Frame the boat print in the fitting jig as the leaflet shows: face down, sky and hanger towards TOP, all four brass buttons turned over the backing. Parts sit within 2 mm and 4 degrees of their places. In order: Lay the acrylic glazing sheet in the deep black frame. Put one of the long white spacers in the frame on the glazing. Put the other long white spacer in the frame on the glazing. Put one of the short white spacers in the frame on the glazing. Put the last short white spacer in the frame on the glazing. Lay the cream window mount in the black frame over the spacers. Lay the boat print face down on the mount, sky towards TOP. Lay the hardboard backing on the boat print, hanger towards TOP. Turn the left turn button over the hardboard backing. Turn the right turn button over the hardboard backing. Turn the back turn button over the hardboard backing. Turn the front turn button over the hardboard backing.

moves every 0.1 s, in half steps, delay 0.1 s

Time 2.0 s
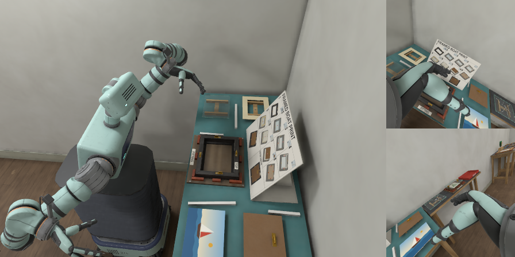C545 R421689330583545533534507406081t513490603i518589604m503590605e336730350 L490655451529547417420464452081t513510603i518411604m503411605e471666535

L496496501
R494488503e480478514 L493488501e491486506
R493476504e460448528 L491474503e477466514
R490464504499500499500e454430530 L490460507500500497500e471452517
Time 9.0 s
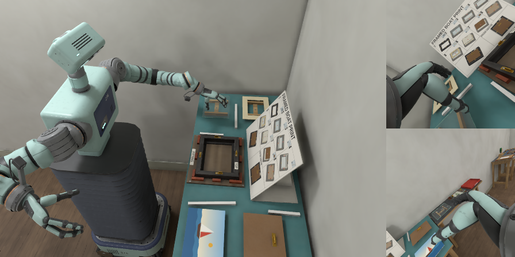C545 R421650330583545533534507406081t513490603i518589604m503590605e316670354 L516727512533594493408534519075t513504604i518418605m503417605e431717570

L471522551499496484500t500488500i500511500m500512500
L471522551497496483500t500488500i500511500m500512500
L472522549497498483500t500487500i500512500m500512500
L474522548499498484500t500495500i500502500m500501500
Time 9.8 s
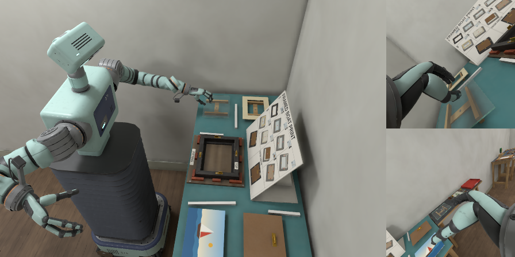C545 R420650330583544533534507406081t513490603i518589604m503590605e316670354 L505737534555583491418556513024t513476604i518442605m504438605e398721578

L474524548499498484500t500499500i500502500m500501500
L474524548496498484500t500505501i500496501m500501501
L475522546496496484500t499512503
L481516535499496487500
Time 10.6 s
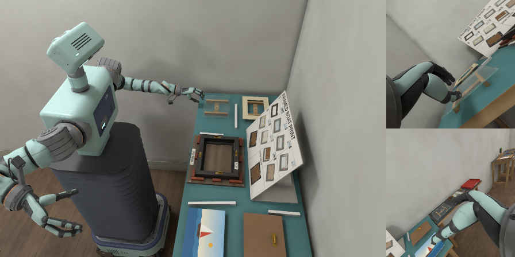C545 R420650330583544533534507406081t513490603i518589604m503590605e316670354 L496744550570571491429570509026t513480604i517442605m503441605e378725573

hold
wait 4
L501498499
hold
L503500500
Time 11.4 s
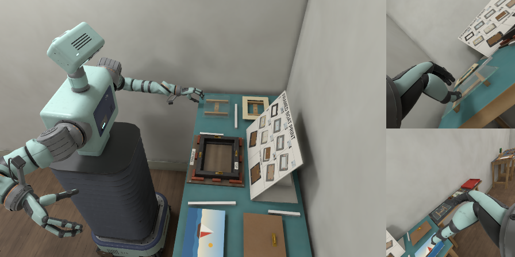C545 R420650330583544533534507406081t513490603i518589604m503590605e316670354 L496745550570570491430571509026t512480604i517442605m503441605e378726573

hold
hold
L504506499
L511518497
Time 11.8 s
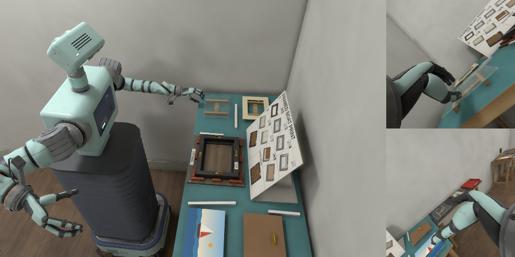C545 R420650330583544533534507406081t513490603i518589604m503590605e316670354 L496745550570570491430571509026t512480604i517442605m503441605e378726572

L518532499
L523538497500500503500
L525532498
L525522498
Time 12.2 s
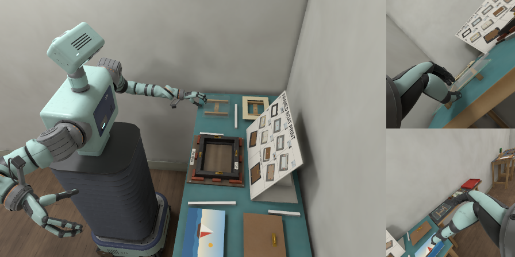C545 R420650330583544533534507406081t513490603i518589604m503590605e316670354 L500752550570571491430570509026t512480604i517442605m503441605e382729570

L525510498
L525502498
L521502499
L516502499
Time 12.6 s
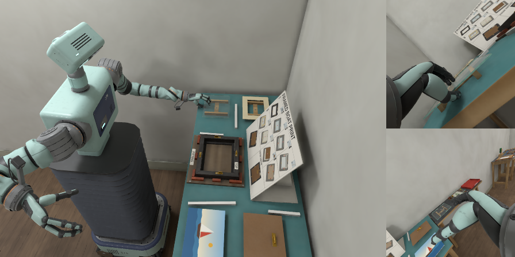C545 R420650330583544533534507406081t513490603i518589604m503590605e316670354 L506755549570571491430570509025t513479604i517442605m503441605e387731569

Lt500503501
hold
Lt500504501
Lt500505501
Lt500500501i500502500m500503500
Lt500497500i500504500m500505500
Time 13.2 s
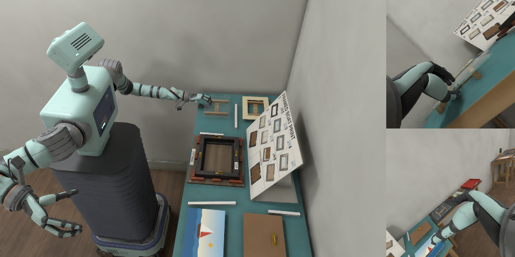C545 R420650330583544533534507406081t513490603i518589604m503590605e316670354 L507755549570571491429570509024t513478604i517442605m503441605e389731568

Li500504500m500505500
Lt500502500i500504500m500505500
Li500504500m500505500
Li500504500m500501500
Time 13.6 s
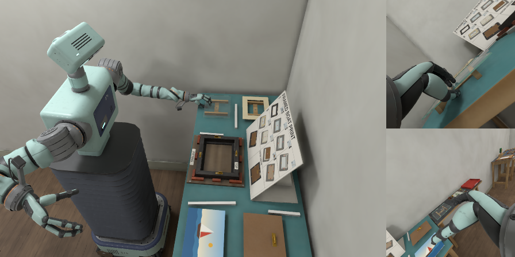C545 R420650330583544533534507406081t513490603i518589604m503590605e316670354 L507755549570571491429570509017t513476604i517446605m503447606e389732568

Li500504500m500500499
Li500505500
Lt500499500i500501500m500502500
Lt500494499i500504499m500503500
L501498501i500503498
L503490500t500494499i500504498m500504499
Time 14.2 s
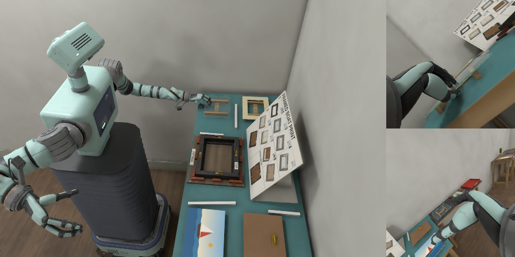C545 R420650330583544533534507406081t513490603i518589604m503590605e316670354 L507755549570571491430570509014t513475604i518450606m503448606e389732568

L506478500t500494498i500505498m500505498
L508464500499500499500t501493498
L513452499500500497500t501493498i500504499
L516442499500500497500i500504499
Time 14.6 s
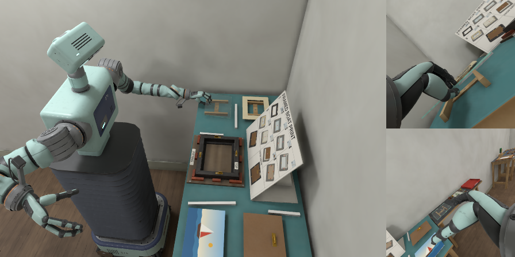C545 R420650330583544533534507406081t513490603i518589604m503590605e316670354 L508749549570570491430571509006t513471603i518453604m503452604e390730570

L516436499t500495499i500504499m500501500
L517430497500500497500t500494499i499505499m500502500
L520426497499500496500t500493498i499505498
L520422495t500492498i499506498m500503500
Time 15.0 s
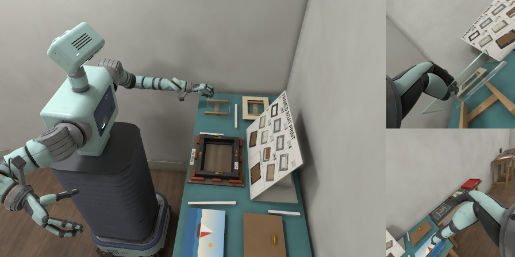C545 R420650330583544533534507406081t513490603i518589604m503590605e316670354 L512735548572569491431572509001t513468603i517455604m503454604e394726575

L517422489500500497500t501491497i500508497m500504499
L513428476500502497500
L509434461500504500500i500509497m500505498e535474516
L502442439500506500500t501491497
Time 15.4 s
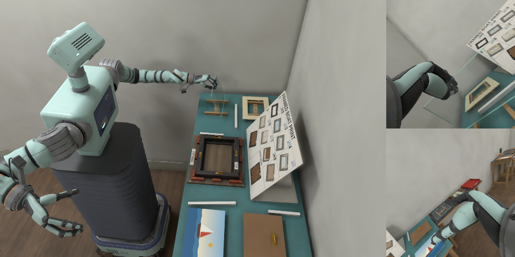C545 R420650330583544533534507406081t513490603i518589604m503590605e316670354 L516719544573568490433573509000t513467602i518456604m503454604e401720579

L495452424501510501500m501505498
L491464414500512503500t501490497
L490476407500512503500
L490488404499514501500
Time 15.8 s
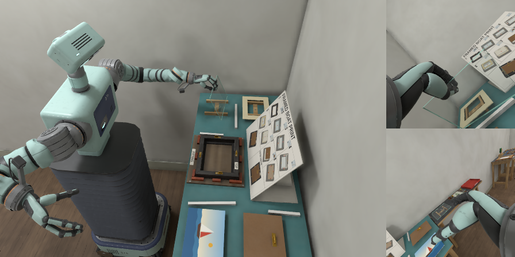C545 R420650330583545533534507406081t513490603i518589604m503590605e316670354 L515711527570569486432572514000t513467603i518456605m504455605e410718579

L489496402500516500500m500506497
L487498401500516500500
L489500402499516501500e543520458
L489502402499516501500e543518455
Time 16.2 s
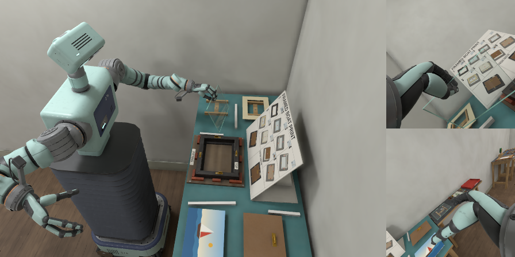C545 R420650330583545533534507406081t513490603i518589604m503590605e316670354 L512710504568570478434572522000t513467603i518456605m504455605e419724570

L490502401500516500500e543518450
L490502401500516500500
L489502402500516500500
L487502404499516501500
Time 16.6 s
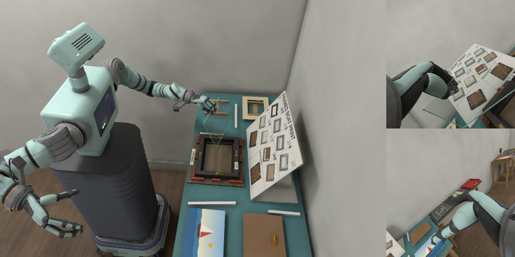C545 R421650330583545533534507406081t513490603i518589604m503590605e316670354 L510711482565570471436571529000t513467603i518456605m504456605e429729558

L489502408500516503500
L491500431500512500500
L495498458500508500500
L496496479
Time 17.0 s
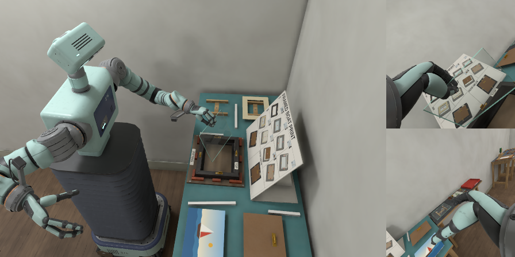C545 R421650329583545533534507406081t513490603i518589604m503590605e316670354 L508712463561571465439571536000t513467603i518456605m504456604e435732546

L497498491
hold
L499496501t502489496m500506496
hold
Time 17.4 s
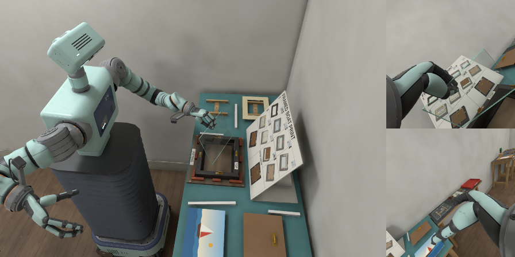C545 R421650330583545533534507406081t513490603i518589604m503590605e316670354 L508712461560571464439570536000t513467603i518456605m504456604e436732543

hold
hold
hold
L497496503
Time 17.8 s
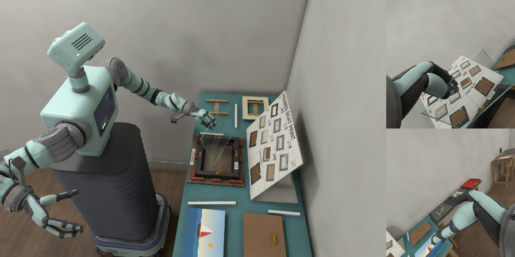C545 R421650329583544533534507406081t513490603i518589604m503590605e316670354 L508712461560571464439570536000t514467603i518456605m504456604e437732543

L496496504
hold
L499496504
hold
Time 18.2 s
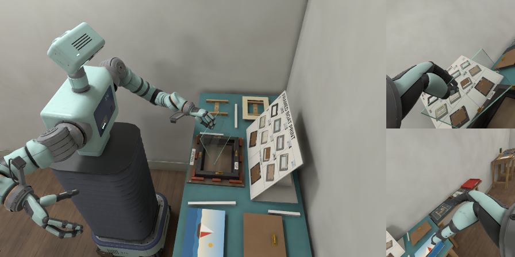C545 R421650329583544533534507406081t513490603i518589604m503590605e316670354 L508712461560571464439570536000t514467603i518456605m504456604e436732543

hold
L496504504499506496500
L491514506496510490500
L489524508496512487500
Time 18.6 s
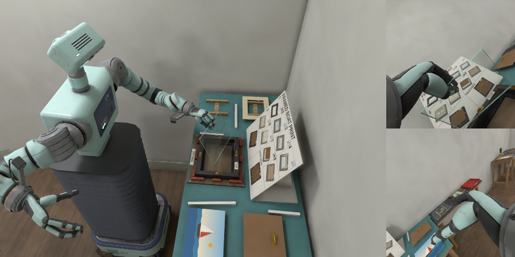C545 R421650329583544533534507406081t513490603i518589604m503590605e316670354 L507713461561569462442572538000t514467603i518456605m504456604e436732545

L487528510496512487500
L490528507496508490500t500489496m500506497
L496528504
L499524499499498499500
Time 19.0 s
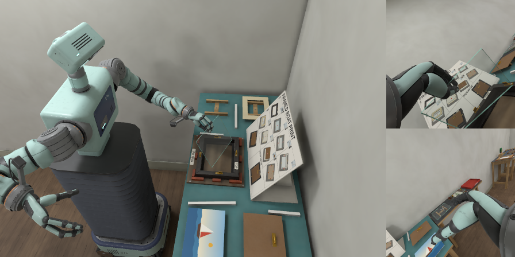C545 R420650330583544533534507406081t513490603i518589604m503590605e316670354 L505720462563563456450577539000t514467603i518456605m503457604e429734550

L503518494500494500500e488514481
L507512490500484500500e486522460
L512506486500476500500e480534433
L513504482500472500500e476536418
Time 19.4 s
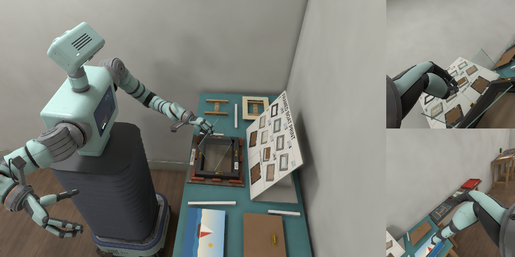C545 R421650330583545533534507406081t513490603i518589604m503590605e316670354 L507724461567563461447577535000t513467603i518456605m503457604e426737545

L512504480500472500500
L514504480500472500500e484518423
L517502480500472500500e498508435
L519502482500474500500e508500445
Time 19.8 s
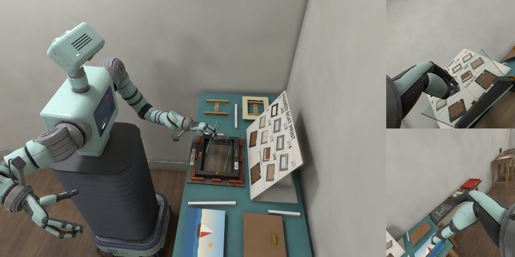C545 R420650329583544533534507406081t513490603i518589604m503590605e316670354 L511726456574563476441577523000t513467603i518456605m503457604e421743528

L519502485500478500500e512496458
L516502490499486499500m501507496e516494476
L514504495500492500500e517494492
L513502499e517492500
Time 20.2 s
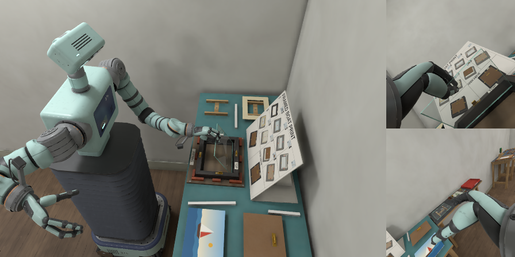C545 R421650329583545533534507406081t513490603i518589604m503590605e316670354 L515727453576563487438577514000t513467603i518456605m503457604e424743518

L507500502e515492507
L503498503
hold
hold
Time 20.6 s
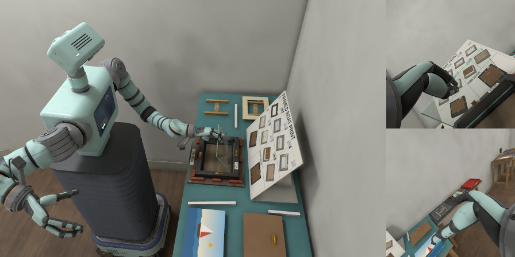C545 R421650330583545533534507406081t513490603i518589604m503590605e316670354 L516728453576564488438577514000t513467603i518456605m503457604e427741519

L491506503500504503500t500492497i499506498m501505497
L484514504501508507500t500497499i500502499m500502499e500500525
L479526507501514513500t500501500i500499500m500499500e502498540
L474538508501520518500t500501500i500499500e501498544
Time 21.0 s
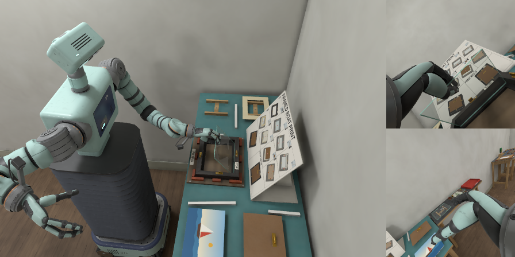C545 R420650329583544533534507406081t513490603i518589604m503590605e316670354 L514730453573567485436575517000t513468603i518456605m503457604e427741522

L477546508504522521500t500502500i500498500m500497500e502496545
L482546507504520521500t500502500i500498500m500497500e507490541
L484540504504518518500t500506500i500492500m500492501
L486532503503514514500t499509500i500491500m500490501
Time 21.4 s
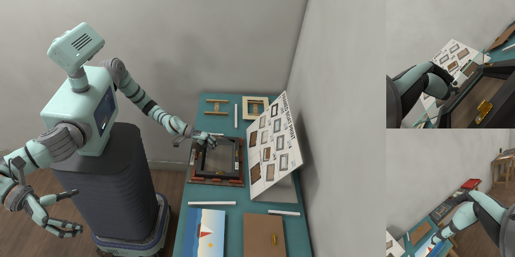C545 R421650330583544533534507406081t513490603i518589604m503590605e316670354 L509740454559577477429564529005t513471604i518453605m503454604e427741531

L483520505503508509500t499510500i500492500
L480506505501504504500t499509501m500495501
L479498504
L477498505
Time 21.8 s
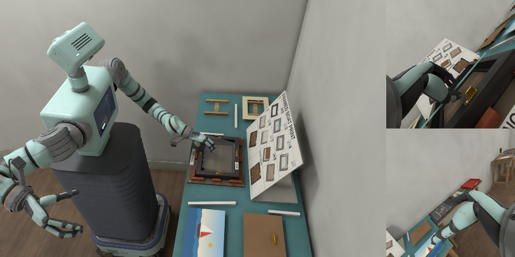C545 R420650329583544533534507406081t513490603i518589604m503590605e316670354 L505745455554581475427559534025t512482604i518445605m503445605e427740535

L477498505
L477498505t500499500
L477494505
L477492505t501501500
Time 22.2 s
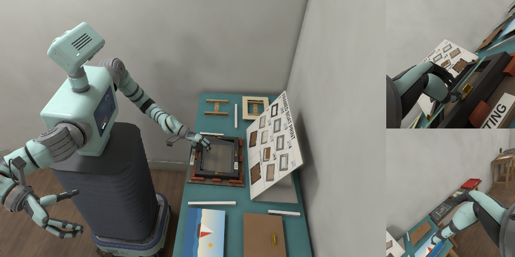C545 R421650329583545533534507406081t513490603i518589604m503590605e316670354 L500745455554581475427559534024t512481604i518444605m503444605e423741536

L477482505t502501500
L484468507501502504500
L498452516506502511500t501498500e532486508
L512442521507504516500t500496500
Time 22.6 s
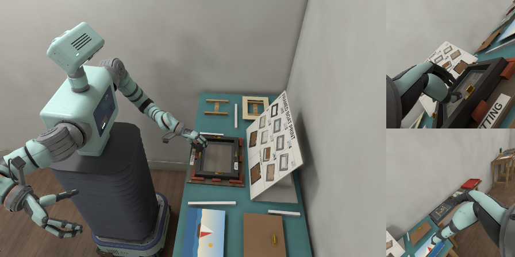C545 R420650329583544533534507406081t513490603i518589604m503590605e316670354 L496740457551582475426557536025t513482604i518444605m503444605e421742537

L514450520508504514500
L510462516506502511500
L506478509503502506500
L503488506
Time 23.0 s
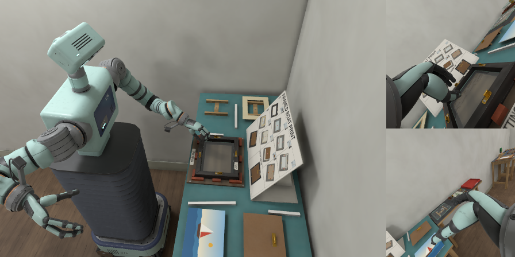C545 R421650330583545533534507406081t513490603i518589604m503590605e316670354 L498731460543588478422548540021t513478604i518444605m503444605e430737538

hold
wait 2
Lt500501500i500498501
Lt500508501i499490502m500506495
Lt500519502i497478502m501518480
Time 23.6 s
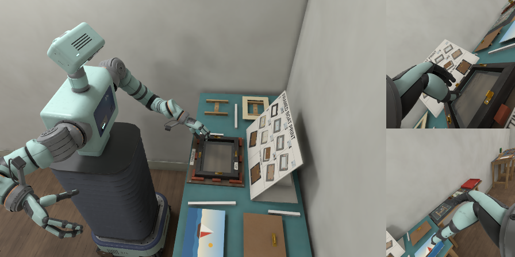C545 R420650329583544533534507406081t513490603i518589604m503590605e316670354 L499730460542588478422548541022t513478604i518443605m503444605e431737538

Lt500528500i496472499m502519466
Lt500526498i495477497m502512465
Lm501501478
Li498495498m500500489
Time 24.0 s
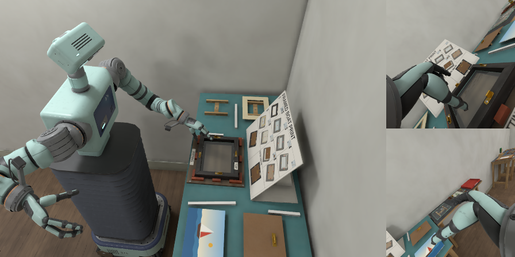C545 R420650329583544533534507406081t513490603i518589604m503590605e316670354 L499730460542588478422548541054t513505605i514414605m505464569e431737538

Lm500500496
hold
hold
L510502519499498504500t500494501i500502500
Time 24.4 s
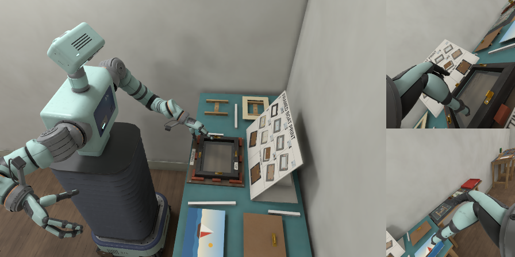C545 R420650329583544533534507406081t513490603i518589604m503590605e316670354 L499730460542588478422548541059t513510603i513414605m505463563e431737538

L522506537497496508500t500488501i500508500
L537510556494494514500t500485501i500512500
L549516573493492518500t500488500
L553518580493492518500t500489500i500509500
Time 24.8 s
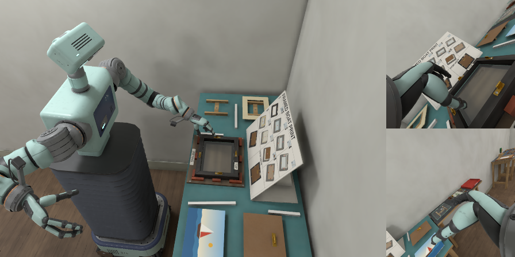C545 R420650329583544533534507406081t513490603i518589604m503590605e316670354 L505733469536591477417542536041t513498605i513425606m505463563e432735542

L554518581493492518500t500488500i500511500
L554516581491492520500t500488500i500512500
L554516581493490518500t500490500i500511500
L554518581493490518500t500492500i500505500
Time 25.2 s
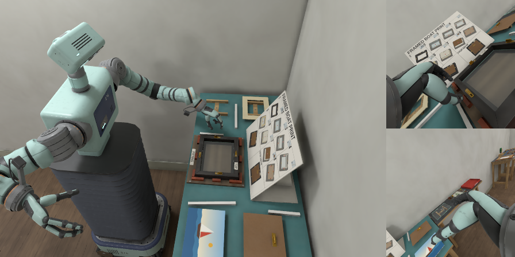C545 R420650330583544533534507406081t513490603i518589604m503590605e316670354 L517737487523593473409531529022t513485605i513437605m505463563e434729552

L554518581493492518500t500498500i500505500
L554516581493492518500t500497500
L554518581493490518500t500497499i500506499m500500499
L553518580493490518500t500498500i500501500m500500499
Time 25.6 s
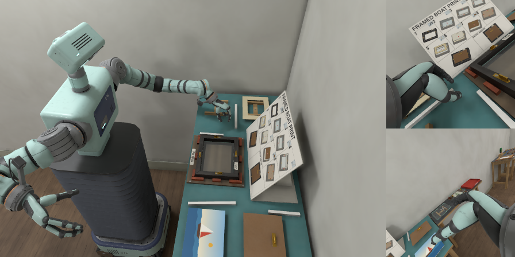C545 R421650330583544533534507406081t513490603i518589604m503590605e316670354 L529742505512594468404519521014t513480605i513442605m505464563e438722559

L553518580493492518500m499500500
L553516580493492518500m500500501
L551516576494490517500
L539512557496492513500
